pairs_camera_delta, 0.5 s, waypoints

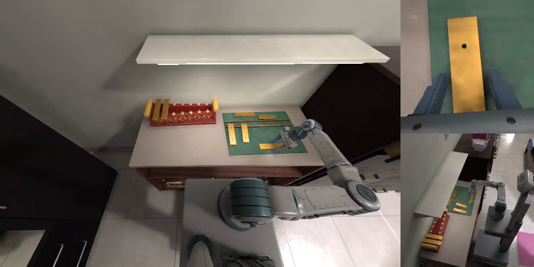R 472 78 860, -49 50 71, -3 -83 56, 53. Base. Camera 776, 0 -57 -82

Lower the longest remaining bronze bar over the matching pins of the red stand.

position x=+0 y=+0 z=+0 rotation rx=-0.1 ry=+0.1 rz=+0.0 grip=-22
